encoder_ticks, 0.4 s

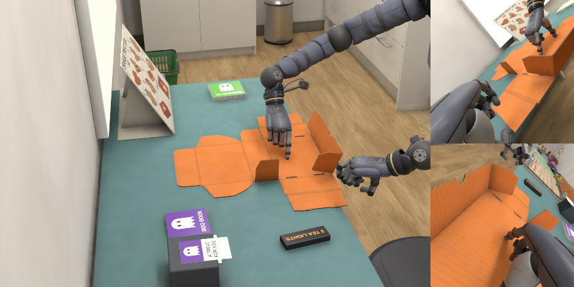R joints 56 24 -69 64 94 -64 -68, 565 -68 13, 1 1 -100, -6 100 1, 72, tips 16 -13 122, 15 104 124, 6 44 74, -10 40 66, -22 39 60. L joints -12 62 -21 123 21 -24 32, 438 241 55, 33 -17 -93, -83 42 -37, 26, tips 16 -18 106, 16 -75 108, 7 -43 74, -10 -40 67, -22 -39 60. Torso joints 745. Base. Camera 875 1506 952, -5 -87 -50, -100 8 -4
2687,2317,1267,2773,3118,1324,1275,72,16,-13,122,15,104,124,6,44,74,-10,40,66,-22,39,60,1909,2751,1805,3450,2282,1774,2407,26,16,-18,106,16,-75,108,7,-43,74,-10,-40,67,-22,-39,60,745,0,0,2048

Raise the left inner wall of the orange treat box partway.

2677,2307,1262,2744,3115,1327,1257,56,15,-8,123,16,91,127,6,43,75,-10,40,66,-21,39,60,1993,2652,1702,3311,2265,1823,2346,26,16,-18,107,16,-75,108,6,-43,75,-10,-40,67,-21,-40,60,744,0,0,2048
